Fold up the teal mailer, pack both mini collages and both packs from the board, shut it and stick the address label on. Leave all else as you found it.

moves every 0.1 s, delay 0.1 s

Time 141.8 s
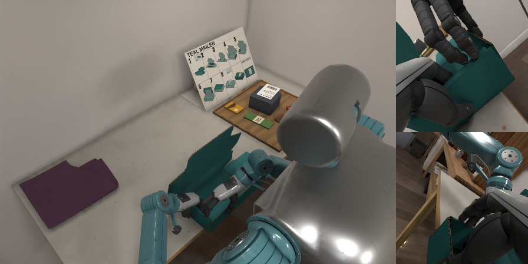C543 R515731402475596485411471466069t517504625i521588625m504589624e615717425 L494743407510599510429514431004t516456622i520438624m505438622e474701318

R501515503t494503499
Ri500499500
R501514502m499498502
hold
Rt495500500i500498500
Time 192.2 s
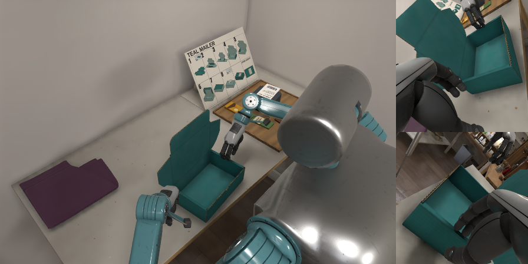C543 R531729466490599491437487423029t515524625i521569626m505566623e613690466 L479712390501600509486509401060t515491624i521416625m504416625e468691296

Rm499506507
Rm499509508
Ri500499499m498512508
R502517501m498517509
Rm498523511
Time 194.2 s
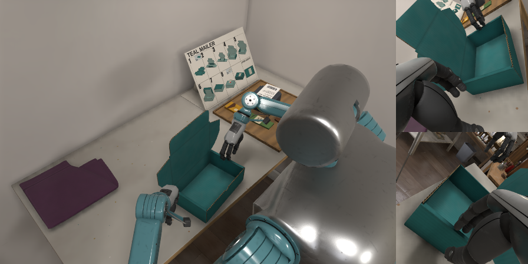C543 R531728466494599492436490424033t515524625i521568625m504575628e613689466 L478712391501600508486509401060t515491624i521416625m504416625e468691296

R500487500i500501500m500496498
R500491500
R500496500
hold
hold
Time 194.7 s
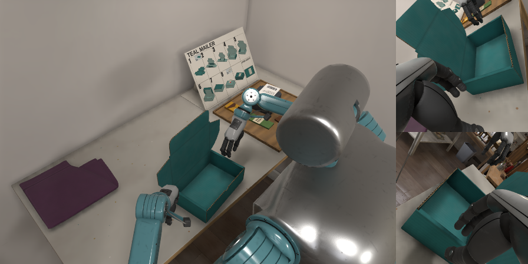C543 R531724466494599492436490424030t515524625i521569625m504569626e613687467 L478712391501600508486509401060t515491624i521416625m504416625e468691296

hold
R511492513500516500500t500495500i500505500m500505500
R521485525500531499500t500490500i500510500m500510500
R523487528500539499500t500485500i500515500m500515500
R518493524500539499500t501483500i500517500m500517500e543482497
R514497522500539498500t501484500i500515500m500515500
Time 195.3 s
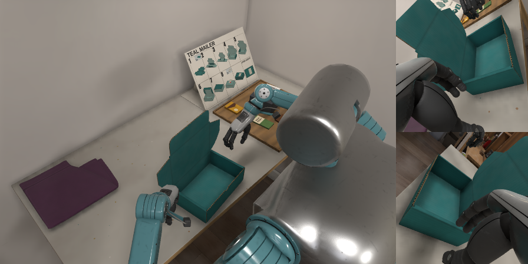C543 R539720475492600495410491457055t515512625i521582626m504582626e631682467 L479712391501600508486509401060t515491624i521416625m504416625e468691296

R513497522500539498500
R513498521500539498500
R513498522500539498500
R513498523500539498500
R513498525500539499500
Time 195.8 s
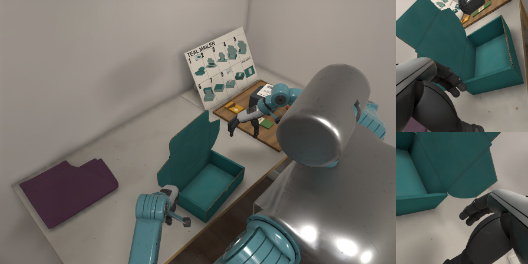C543 R546718487495600500403495525080t515499625i521594626m504594626e642675465 L478712391501600508486509401060t515491624i521416625m504416625e468691296

R513499528500539499500
R514499530500540499500
R515499534500540499500
R516499538500540499500
R516499541500539499500
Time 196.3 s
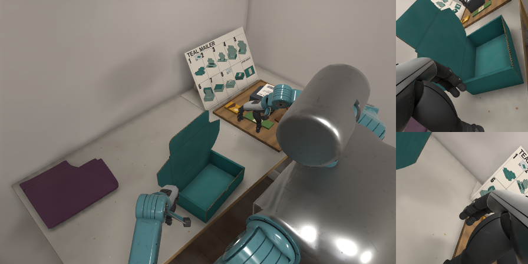C543 R554717503497600502443497582080t516499625i521594626m504594626e638681464 L478712391501600508486509401060t515491624i521416625m504416625e468691296

R516500542500539499500
R516500542500539499500
R515500541500540499500
R515500541500540499500
R515500541500539499500
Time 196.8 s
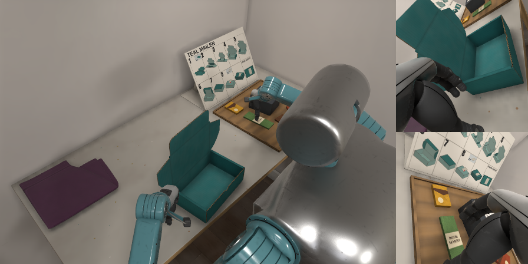C543 R562717524500600503510497599080t516499625i521594626m504594626e622686467 L478712391501600508486508401060t515491624i521416625m504416625e468691296

R516500542500539499500
R515500539500537500500
R509500524500523500500
R502500508500509499500
hold
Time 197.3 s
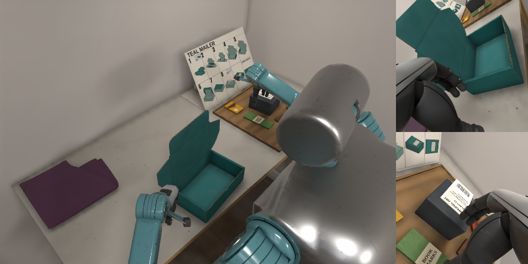C543 R569716542501600502561498579080t516499625i521594626m504594626e605683471 L478712391501600508486508401060t515491624i521416625m504416625e468691296

hold
hold
hold
R502524498t500502500i500498500m500498500
R505547496500501500500t500504500i500496500m500496500
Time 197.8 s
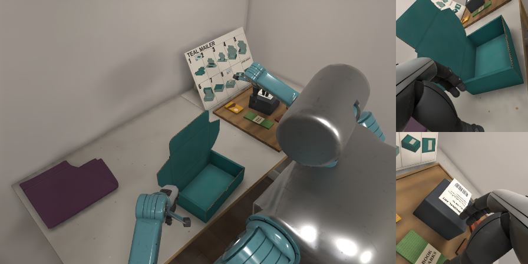C543 R569717542502600502562497579080t516499625i521594626m504594626e605683471 L478712391501600508486509401060t515491624i521416625m504416625e468691296

R505556496i500496500m500495500
R503550498t499504500i500496500m500495500
R502542499t499504500i500496500m500495500
R501533499i500496500m500495500
R501518500t500503500i500496500m500495500
